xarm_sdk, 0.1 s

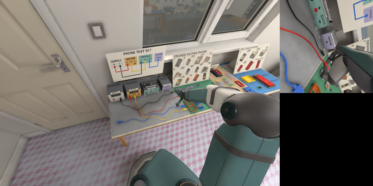R 560 330 53, 43 -19 -88, 40 92 0, 1, tips 18 35 106, 18 58 108, 6 43 66. Base. Head 46 52. Camera -7 227 696, 43 44 -79, 72 -70 0
arm.set_servo_cartesian([560.4, 330.1, 53.4, 180.0, 28.0, 156.3])
arm.set_gripper_position(8)
arm.move_thumb(17.8, 34.7, 106.3)
arm.move_index(18.5, 57.7, 107.6)
arm.move_middle(6.2, 43.4, 66.4)
base.move(0.0, 0.0, 0.0)
head.move(46.0, 52.1)

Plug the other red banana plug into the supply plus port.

arm.set_servo_cartesian([535.5, 346.1, 87.4, 182.0, 28.3, 161.3])
arm.set_gripper_position(0)
arm.move_thumb(17.8, 38.7, 104.3)
arm.move_index(19.4, 53.7, 105.3)
arm.move_middle(6.2, 43.4, 63.4)
